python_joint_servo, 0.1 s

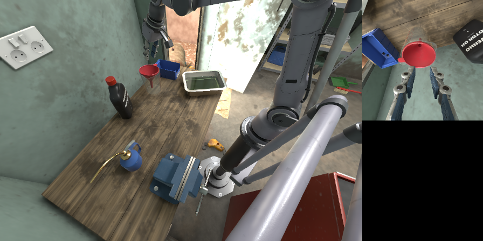R joints -10 22 103 2 67 7, 581 107 249, 38 9 -92, -6 100 7, 30. Camera 50 429 580, 40 -40 -83, -71 -71 0
arm.servo_j([-0.172, 0.387, 1.806, 0.027, 1.167, 0.120])
arm.gripper.move(0.030)

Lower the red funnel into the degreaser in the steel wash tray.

arm.servo_j([-0.217, 0.473, 1.866, 0.013, 1.116, 0.158])
